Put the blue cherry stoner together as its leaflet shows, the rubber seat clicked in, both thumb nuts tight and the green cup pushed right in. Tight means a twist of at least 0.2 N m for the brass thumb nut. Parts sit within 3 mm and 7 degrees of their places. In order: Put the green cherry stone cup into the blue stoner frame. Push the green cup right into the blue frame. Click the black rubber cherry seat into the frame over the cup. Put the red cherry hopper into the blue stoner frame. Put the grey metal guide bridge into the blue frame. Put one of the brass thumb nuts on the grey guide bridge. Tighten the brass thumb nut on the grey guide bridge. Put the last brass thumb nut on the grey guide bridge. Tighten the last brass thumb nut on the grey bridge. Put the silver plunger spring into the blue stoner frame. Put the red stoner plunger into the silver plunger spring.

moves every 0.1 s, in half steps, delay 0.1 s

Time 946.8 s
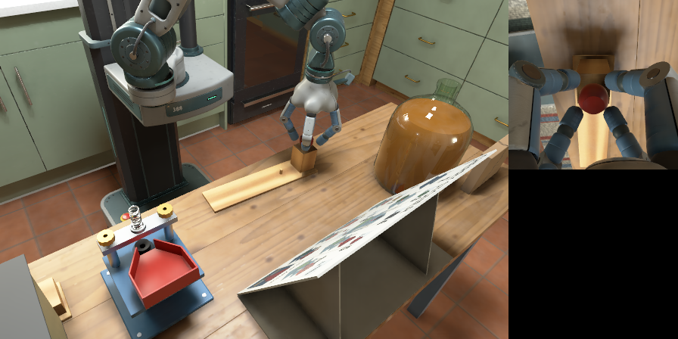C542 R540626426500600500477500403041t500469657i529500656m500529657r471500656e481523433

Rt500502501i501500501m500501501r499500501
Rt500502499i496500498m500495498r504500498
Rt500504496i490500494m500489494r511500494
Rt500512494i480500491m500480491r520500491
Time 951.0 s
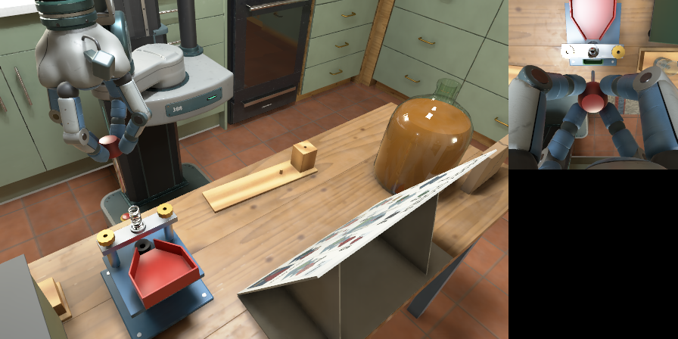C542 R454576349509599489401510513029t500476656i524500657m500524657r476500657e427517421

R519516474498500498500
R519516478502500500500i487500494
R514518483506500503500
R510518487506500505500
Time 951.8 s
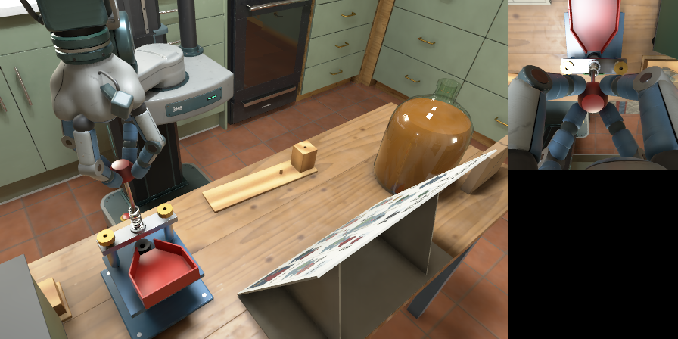C542 R459584343505600495401506513029t500476656i523500657m500524657r476500657e433521411

R507528493506500505500
R502526496
R500522498
R500516498
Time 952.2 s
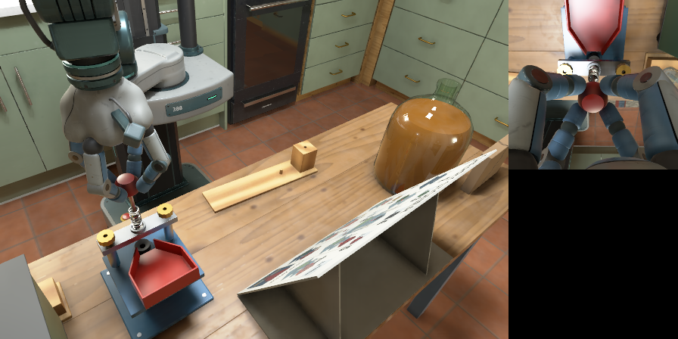C542 R459589342503600498401503514029t500476656i523500657m500524657r476500657e435522408

R502514498
R502512496
R502512496
R502512496
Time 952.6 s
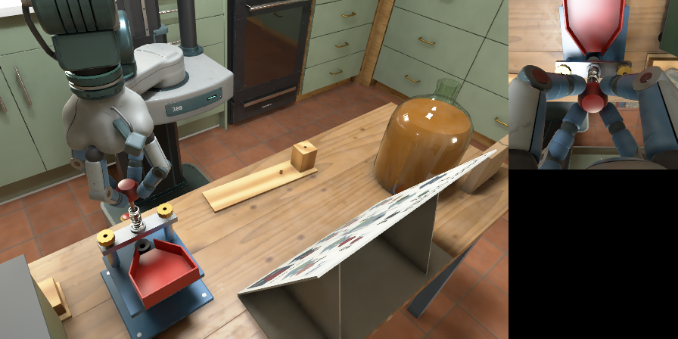C542 R459592342502600498401503513029t500476656i523500657m500524657r476500657e435523408

R502510498
hold
hold
hold
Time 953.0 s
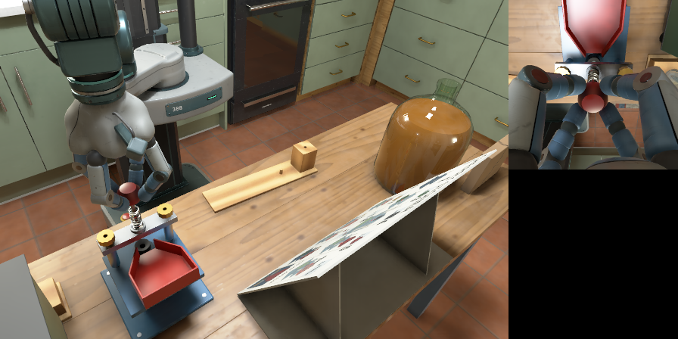C542 R459593342502600498401503513029t500476656i523500657m500524657r476500657e435523408

R500512496
R500522496
R502526496
R502524496
R502520498
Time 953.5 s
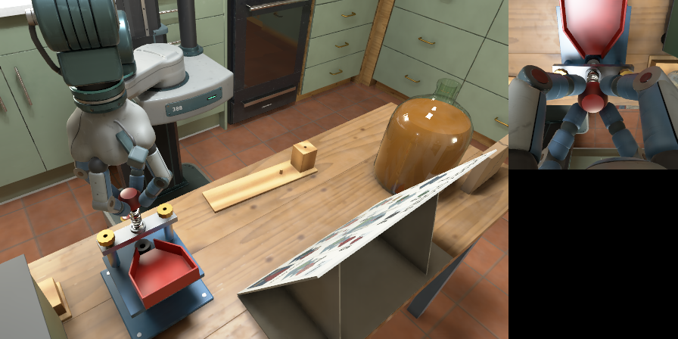C542 R459596342502600498401503513029t500476656i523500657m500524657r476500657e435523408

R500516498
hold
R502506496
Rt500504499m500487494r514500494
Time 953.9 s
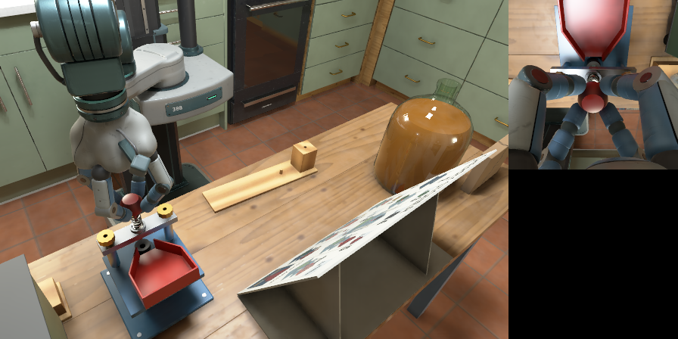C542 R459598342503600498401503513029t500476656i523500657m500524657r476500657e435523408

Rt500505499i486500494m500486494
Rt500506498i484500493m500485493r517500492
R502504496t500507497i483500492m500484492
hold
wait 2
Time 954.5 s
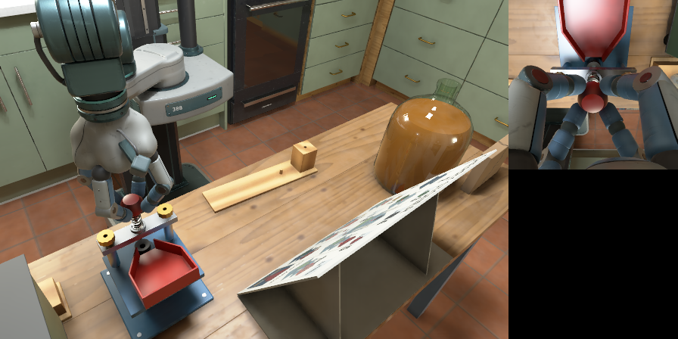C542 R459598342502600498401503513031t500474657i525500657m500525657r475500657e435523407

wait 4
Rt500505498i488500495m500489495r513500494
Rt500501500i497500499m500497499r504500499
Rt500499500i501500500m500501500r499500500
Rt500497500i503500500m500503500r497500500
Rt500495500i506500500m500506500r494500500
Rt500488500i512500500m500512500r488500500
Rt500491500i510500500m500510500r490500500
Rm500506500r494500500
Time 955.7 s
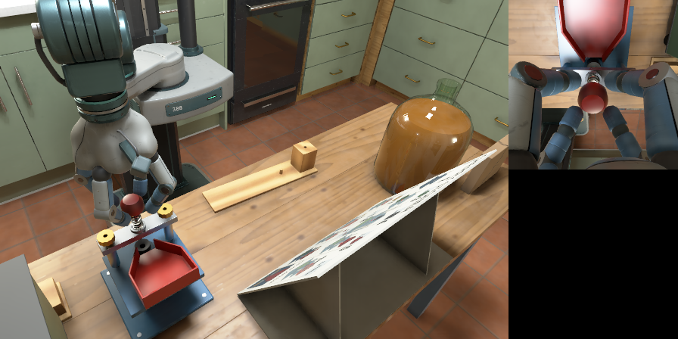C542 R459599342502600498401503513051t500465657i534500657m500534657r465500657e435523407

hold
hold
R500496498
R500480498
R500460500498500500500
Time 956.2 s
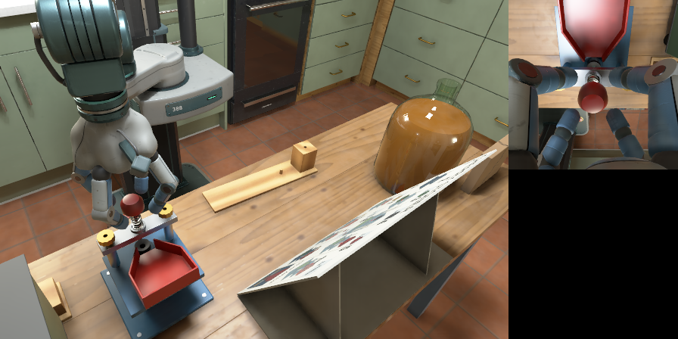C542 R459598342502600498401503514053t500463657i537500657m500536657r464500657e435523408

R499450506488500499500
R499448512476500497500t500492500i508500500m500508500r492500500
R498460518468500496500
R498472520464500496500m500507500
